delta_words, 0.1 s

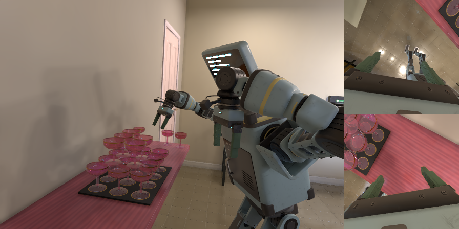R -70 276 1391, -38 90 -23, -51 0 86, 101. L 173 193 683, 0 100 0, -22 0 98, 110. Base. Camera 465, 1 14 99, 100 -6 0

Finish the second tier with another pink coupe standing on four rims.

R right 15 down 12 away 51 tipaway 0
